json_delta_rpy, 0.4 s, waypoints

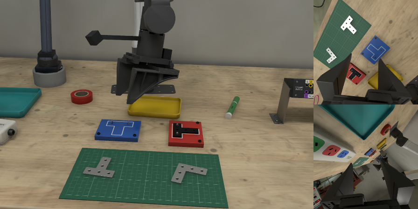R 275 -88 929, -3 83 -56, -81 30 50, 75. L 340 254 930, 23 -15 -96, -92 -35 -17, 75. Camera 998 285 1231, -89 6 -44, 5 100 2

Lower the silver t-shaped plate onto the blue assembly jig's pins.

{"right": {"position": {"x": 0.0, "y": -0.1, "z": 0.0}}, "left": {"position": {"x": 92.1, "y": -38.7, "z": -17.6}, "rotation": {"roll": 16.8, "pitch": 11.6, "yaw": -15.6}}}
